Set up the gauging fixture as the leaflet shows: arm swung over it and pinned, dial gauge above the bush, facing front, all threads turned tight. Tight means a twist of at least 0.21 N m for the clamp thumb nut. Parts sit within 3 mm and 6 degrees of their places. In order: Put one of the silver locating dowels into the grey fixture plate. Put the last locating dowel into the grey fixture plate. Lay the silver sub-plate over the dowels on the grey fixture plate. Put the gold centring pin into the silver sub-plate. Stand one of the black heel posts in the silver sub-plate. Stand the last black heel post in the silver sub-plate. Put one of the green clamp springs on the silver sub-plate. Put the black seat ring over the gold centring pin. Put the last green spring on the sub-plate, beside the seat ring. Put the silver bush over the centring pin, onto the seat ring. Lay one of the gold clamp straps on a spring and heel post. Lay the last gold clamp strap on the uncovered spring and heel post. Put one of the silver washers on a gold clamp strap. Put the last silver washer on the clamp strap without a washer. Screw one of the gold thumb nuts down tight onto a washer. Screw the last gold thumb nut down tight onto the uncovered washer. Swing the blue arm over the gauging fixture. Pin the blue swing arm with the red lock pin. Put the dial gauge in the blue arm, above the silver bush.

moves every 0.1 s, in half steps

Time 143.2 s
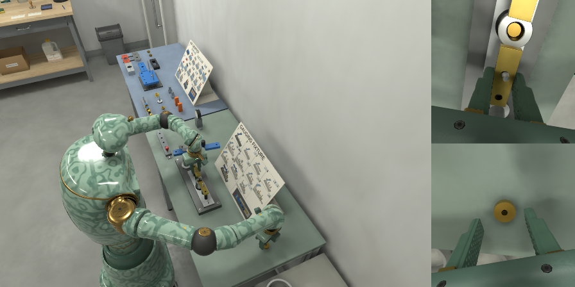C545 R549803396500600500574500567052e485734365 L470788486499600500408499461024e430752543

L500506500
L500508500
L499508502
L499506502
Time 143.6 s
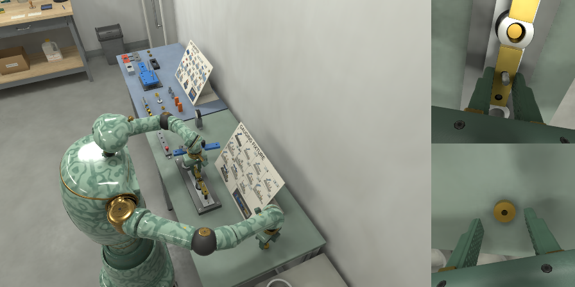C545 R549803396500600500574500567052e485734365 L470790486499600500408499461024e430754543

hold
L498500499
hold
L501500498
hold
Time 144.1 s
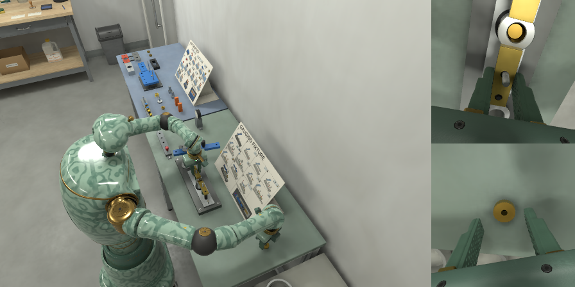C545 R549803396500600500574500567052e485734365 L470790486499600500408499461024e430754543

L500500500
L499500502
L499502502
hold
